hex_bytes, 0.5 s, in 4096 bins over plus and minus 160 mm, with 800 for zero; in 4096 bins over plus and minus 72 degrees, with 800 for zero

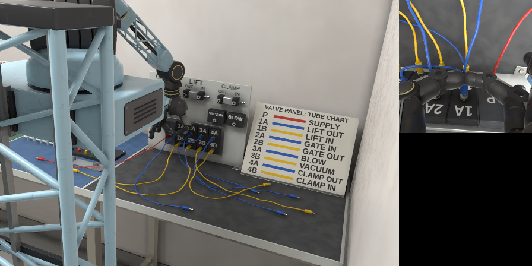R -65 556 1473, 10 99 12, -92 4 39, 0, tips 0 -13 159, 30 95 176, 0 6 162, -30 95 176. Camera 1528, 2 34 94, 100 -6 0

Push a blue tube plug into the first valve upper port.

75880D80D7F87F8802FFF8008008008008008008007FE80C800800800
